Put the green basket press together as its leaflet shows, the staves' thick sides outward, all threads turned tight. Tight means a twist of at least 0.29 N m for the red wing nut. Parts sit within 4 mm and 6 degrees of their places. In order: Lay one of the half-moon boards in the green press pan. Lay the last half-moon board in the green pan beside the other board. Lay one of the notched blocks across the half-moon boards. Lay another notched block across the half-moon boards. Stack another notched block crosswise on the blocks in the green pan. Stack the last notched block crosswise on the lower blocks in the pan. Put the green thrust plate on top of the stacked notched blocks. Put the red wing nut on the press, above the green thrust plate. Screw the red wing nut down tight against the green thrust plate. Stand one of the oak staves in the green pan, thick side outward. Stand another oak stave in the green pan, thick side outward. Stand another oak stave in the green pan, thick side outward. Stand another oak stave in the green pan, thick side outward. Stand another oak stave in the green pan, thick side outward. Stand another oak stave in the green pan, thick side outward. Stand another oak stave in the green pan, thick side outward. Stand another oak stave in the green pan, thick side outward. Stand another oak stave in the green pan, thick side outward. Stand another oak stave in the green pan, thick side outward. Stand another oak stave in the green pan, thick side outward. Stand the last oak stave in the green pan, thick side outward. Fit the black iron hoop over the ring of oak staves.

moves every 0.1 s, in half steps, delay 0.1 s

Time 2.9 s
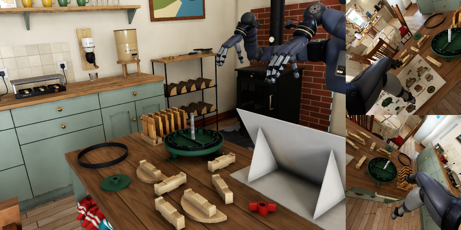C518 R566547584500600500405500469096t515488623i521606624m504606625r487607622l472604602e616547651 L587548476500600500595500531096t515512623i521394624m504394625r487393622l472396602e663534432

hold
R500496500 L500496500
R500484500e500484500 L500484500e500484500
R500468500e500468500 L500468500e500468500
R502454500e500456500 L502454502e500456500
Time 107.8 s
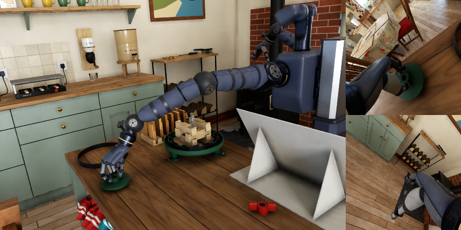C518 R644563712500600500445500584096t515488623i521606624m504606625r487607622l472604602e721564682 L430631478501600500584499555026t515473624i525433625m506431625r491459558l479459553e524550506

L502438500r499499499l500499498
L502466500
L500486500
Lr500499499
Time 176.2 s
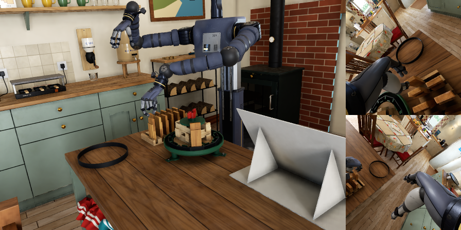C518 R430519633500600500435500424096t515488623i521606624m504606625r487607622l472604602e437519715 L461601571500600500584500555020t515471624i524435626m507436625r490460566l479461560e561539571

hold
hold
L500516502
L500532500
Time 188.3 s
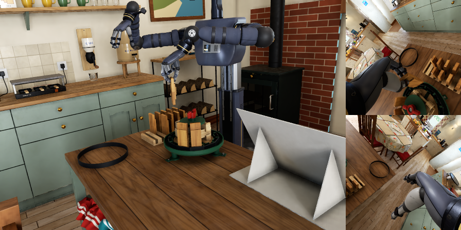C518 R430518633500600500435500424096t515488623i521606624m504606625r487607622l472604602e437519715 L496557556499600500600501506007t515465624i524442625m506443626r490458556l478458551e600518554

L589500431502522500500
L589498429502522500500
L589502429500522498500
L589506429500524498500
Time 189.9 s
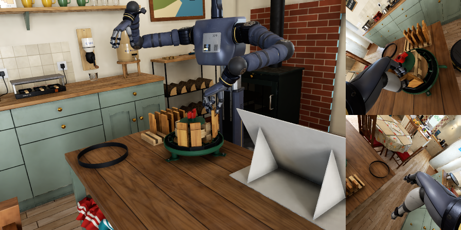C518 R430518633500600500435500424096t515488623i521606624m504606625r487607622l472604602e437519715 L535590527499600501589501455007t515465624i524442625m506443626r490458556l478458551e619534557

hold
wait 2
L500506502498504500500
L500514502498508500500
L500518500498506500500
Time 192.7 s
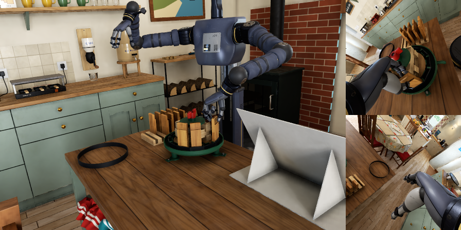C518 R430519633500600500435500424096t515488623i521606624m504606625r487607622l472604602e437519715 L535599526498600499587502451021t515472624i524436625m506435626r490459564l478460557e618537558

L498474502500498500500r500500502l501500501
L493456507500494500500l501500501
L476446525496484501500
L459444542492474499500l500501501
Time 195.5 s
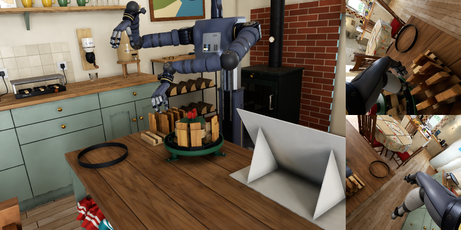C518 R430519634500600500435500424096t515488623i521606624m504606625r487607622l472604602e437519715 L477603581522596482583491555021t515472624i524436625m506435626r490459566l478461560e562545572

L500534500
L500520500
hold
hold
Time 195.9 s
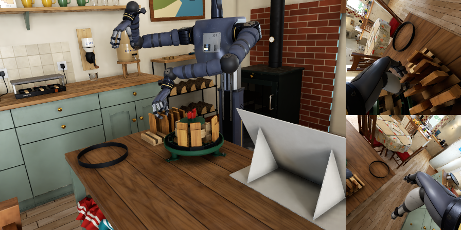C518 R430519633500600500435500424096t515488623i521606624m504606625r487607622l472604602e437519715 L477609581522596482583491555021t515472624i524436625m506435626r490459566l478461560e562547574

hold
L502502500t500495500i499505500m500506500
hold
L502504502t500495500i500505500m500506499
Lt500495500i500505500m500506499
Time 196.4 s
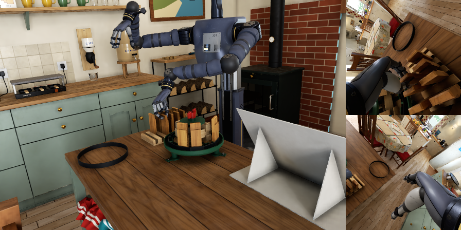C518 R430519633500600500435500424096t515488623i521606624m504606625r487607622l472604602e437519715 L477609581522596482583492555012t515468624i523440625m506440626r490459566l478461560e562547574

Lt500495500i500505500m500506500
L500500500t500499500i500502500m500501500
Lt500493498i499502499m500501499l501500499
Lt501487495i499504498m499503497r500500497l501500497
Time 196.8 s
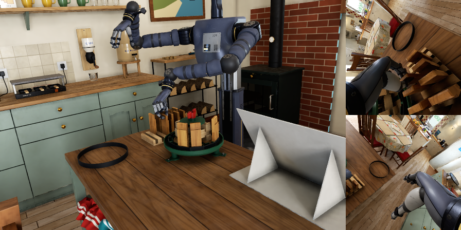C518 R430518633500600500435500424096t515488623i521606624m504606625r487607622l472604602e437519715 L477609582522596482583492555010t515467625i524443626m507443626r490459566l478461560e562547574

L500498500t501484494i499506497m499506496
L500474500t501486495i499507497r500500497l501500497
L502446498500502500500t501486495i498508497m500508497r500500497l501500497e499470486
L508420490500514500500e513452469
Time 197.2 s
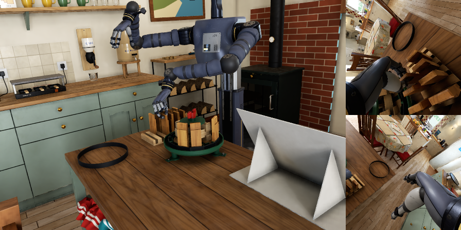C518 R430519633500600500435500424096t515488623i521606624m504606625r487607622l472604602e437519715 L477606582522596482583492555007t515465624i524442625m506442625r490460563l479461556e562545572

L515404481500526500500r500500497l500500498
L520400474500534500500r500500497l500500498
L524402473500538500500
L524404473500538500500
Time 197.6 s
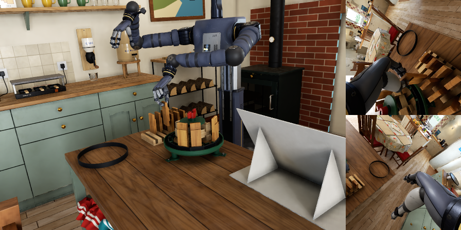C518 R430519633500600500435500424096t515488623i521606624m504606625r487607622l472604602e437519715 L480586577517596477593492537007t515465624i523442625m507443625r491460559l479461553e570534563

L521404472500538500500i499508498r499499498l500499499e549442467
L521404472502538500500
L521404472502538498500
L523410471500538500500r500499499l500499499
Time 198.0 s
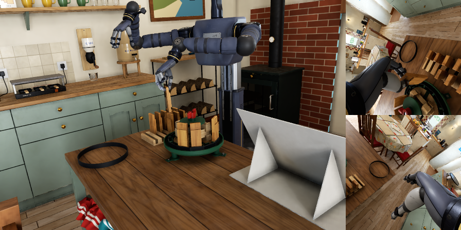C518 R430519633500600500435500424096t515488623i521606624m504606625r487607622l472604602e437519715 L485566571510596473599492509007t515465624i523442626m507443625r490459557l479460552e580522558

L526418467500536500500
L533440457500536500500
L541460446502538500500t501486496r500499499l500499499
L549482436502540500500
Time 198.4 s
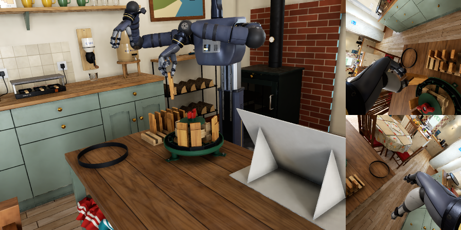C518 R430519634500600500435500424096t515488623i521606624m504606625r487607622l472604602e437519715 L491550563502596471598492482007t515465624i524442626m507443625r490458557l478459551e591518555

L552496430500538500500
L555506425500538500500
L559512420500538498500
L561516420500540498500e538510499
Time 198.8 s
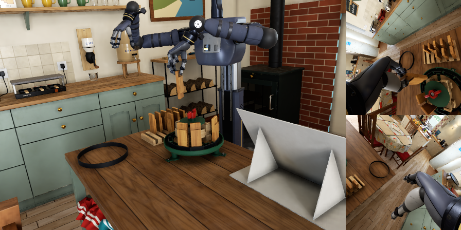C518 R430518633500600500435500424096t515488623i521606624m504606625r487607622l472604602e437519715 L503550548494596472589492455007t515465624i523442626m507443625r490458556l478458550e602521554

L561520420500540500500e533506500
L560522418500538500500
L558528418500538500500
L557540421500538500500
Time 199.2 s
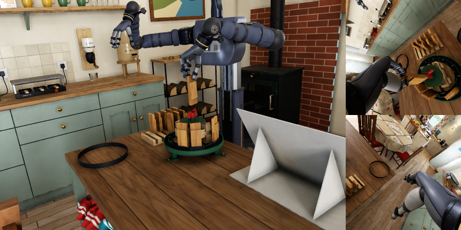C518 R430518633500600500435500424096t515488623i521606624m504606625r487607622l472604602e437519715 L516554531487596475572492431007t515465624i523442626m507443625r490458556l478458550e607523554

L552556428498536498500
L537576448498526498500
L521592472498514500500
L508602490e497536505
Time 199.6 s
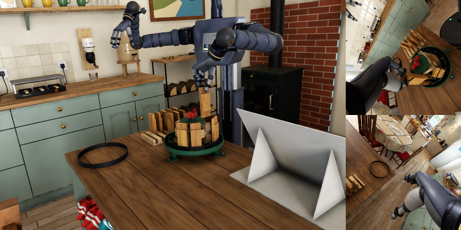C518 R430519633500600500435500424096t515488623i521606624m504606625r487607622l472604602e437519715 L525568518481596479555493417007t515465624i523442626m507443625r490458556l478458550e605529555

L502600498
L500580500500500498500
L500554502
L500528502
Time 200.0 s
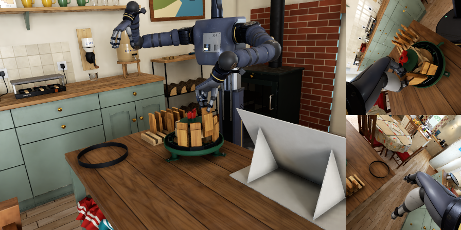C518 R430518633500600500435500424096t515488623i521606624m504606625r487607622l472604602e437519715 L526587517482596479554492416007t515465624i523442626m507443625r490458556l478458550e603535556

L500510502
L500500500
hold
hold
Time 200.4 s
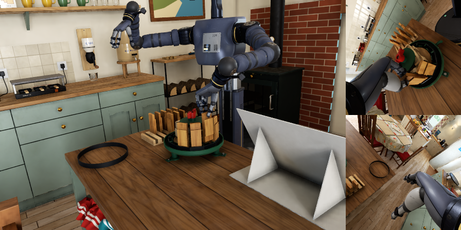C518 R430518633500600500435500424096t515488623i521606624m504606625r487607622l472604602e437519715 L526590517482596479554492417007t515465624i523442626m507443625r490458556l478458550e603536556

hold
L500508500500502502500
L500518502500504502500
L500522502
L500520500502502500500
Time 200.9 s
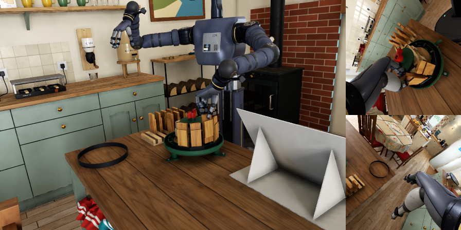C518 R430518633500600500435500424096t515488623i521606624m504606625r487607622l472604602e437519715 L526593517481596479553493416007t515465624i523442626m507443625r490458556l478458550e602537557

L502520498
L504522497502500502500
L503522495505500503500
L503520495505500503500
